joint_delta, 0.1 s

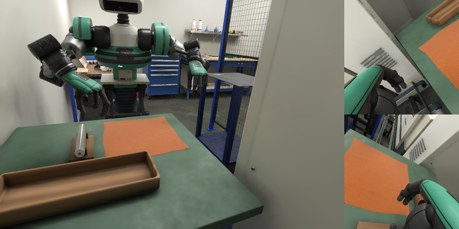R joints 56 19 -22 73 64 -95 -50, 578 -134 982, -1 0 -100, 26 97 0, 46, tips 15 16 124, 24 77 126, 6 78 125, -10 40 66, -21 39 60. L joints 6 60 5 136 49 -85 40, 419 279 1001, 0 -6 -100, -100 -5 0, 36, tips 15 -21 124, 24 -72 125, 7 -72 125, -10 -40 66, -22 -39 60. Torso joints 285. Base. Camera 1201 -55 1215, -89 28 -37, 28 96 5

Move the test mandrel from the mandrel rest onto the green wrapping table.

R542494489393531474364501t500499500i500500500m500499500r499500500l501500499 L503484443506448517525501t500500500i500500500m500500500l501500500
